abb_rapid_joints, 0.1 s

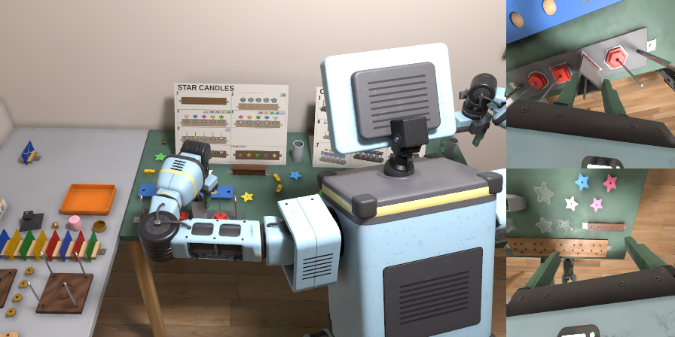R joints 136 81 -80 126 -70 111 -130, 351 -378 253, -1 0 -100, 0 -100 0, 110. L joints 109 79 -81 109 89 -91 -15, 440 445 101, 0 0 -100, -70 -71 0, 39. Torso joints 385. Base. Camera -543 535 1164, 70 -19 -68, -24 -97 1
T_ROB_R: MoveAbsJ [136.3,80.7,-80.0,126.2,-70.2,110.5,-130.5], vmax, fine, tool0;
T_ROB_R: g_MoveTo 110.0;
T_ROB_L: MoveAbsJ [109.2,79.2,-80.6,109.3,88.6,-90.6,-14.7], vmax, fine, tool0;
T_ROB_L: g_MoveTo 39.2;
Set_torso [385.2];
Set_base [0.0,0.0,0.0];

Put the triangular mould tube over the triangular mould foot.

T_ROB_L: MoveAbsJ [108.6,79.2,-80.8,109.3,88.2,-89.9,-14.6], vmax, fine, tool0;
T_ROB_L: g_MoveTo 29.2;
Set_base [-0.2,0.0,0.0];
